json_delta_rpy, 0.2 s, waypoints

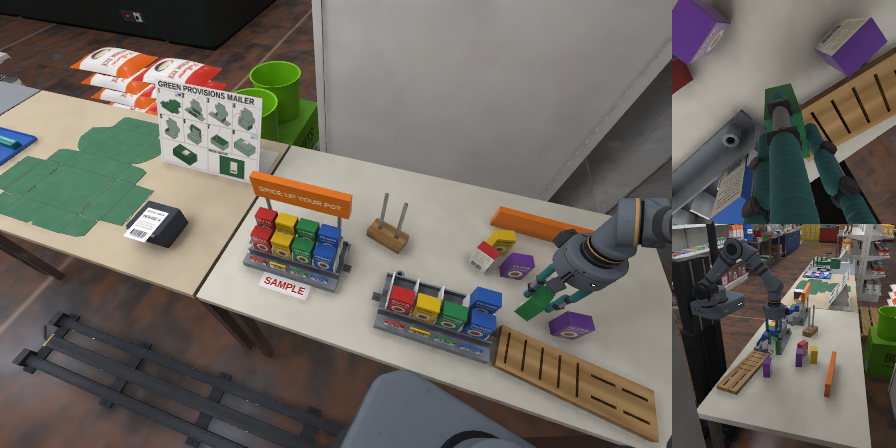R 504 -63 135, 1 -2 -100, 25 -97 2, 42. Base. Camera 3 207 818, 50 31 -81, 52 -85 0

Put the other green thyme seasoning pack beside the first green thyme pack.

{"arm": {"position": {"x": -13.2, "y": 27.1, "z": 44.0}, "rotation": {"roll": -0.8, "pitch": 0.7, "yaw": 17.5}, "grip": 0.30}, "base": {"forward": 0.0, "left": -0.1, "turn_left": 0.0}}
